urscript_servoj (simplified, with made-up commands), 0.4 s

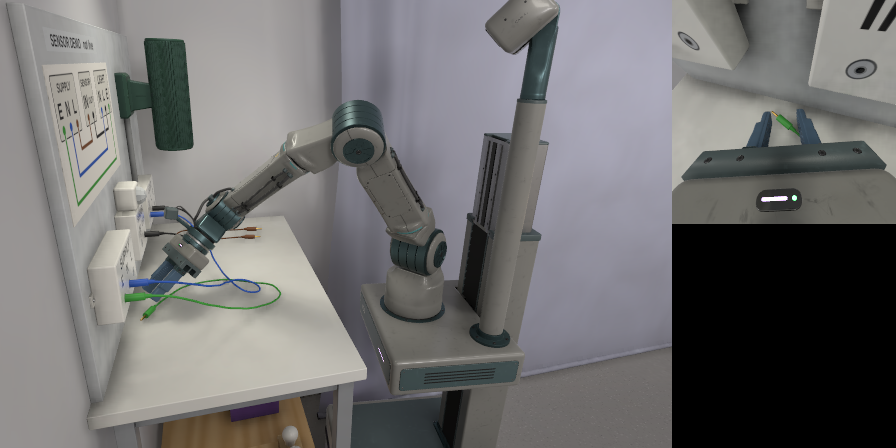R joints -44 36 -57 114 -74 -48 71, 661 89 52, 67 39 -64, 49 -87 -1, 36. Torso joints 360. Base. Camera 412 929 507, -15 -93 -35, -99 14 3
servoj([-0.7726, 0.6223, -0.9963, 1.9820, -1.3002, -0.8420, 1.2462])
rq_move(173)
set_torso([0.360])
set_base([0.000, 0.000, 0.0000])

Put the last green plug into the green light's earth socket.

servoj([-0.6141, 0.7205, -0.9086, 1.8973, -1.3578, -1.0671, 1.0927])
set_base([0.000, 0.000, -0.0005])
